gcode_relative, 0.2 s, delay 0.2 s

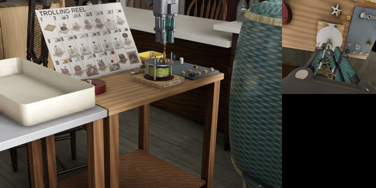R 565 -96 174, 0 0 -100, -22 -98 0, 25. Camera -363 1101 473, 62 -71 -33, -75 -66 1

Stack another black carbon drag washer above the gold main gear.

G91 G1 X-1.0 Y-0.2 Z-3.7 A0.0 B0.0 C0.0 S20.6
